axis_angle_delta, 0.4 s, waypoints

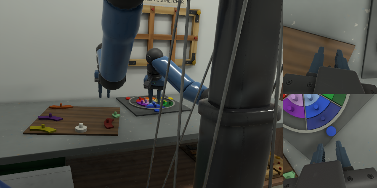R 498 -70 80, 24 -17 -96, -56 -83 1, 28. L 647 142 77, 8 -2 -100, -21 -98 0, 28. Base. Camera -544 402 409, 90 -35 -26, -35 -94 4

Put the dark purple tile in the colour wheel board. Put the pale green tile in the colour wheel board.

right position: 1.2 13.6 -0.1; rotation: 0.30 0.32 -0.90 8.0
left position: -3.1 14.2 0.0; rotation: 0.09 0.36 0.93 6.5
base: 0.0 0.0 0.0
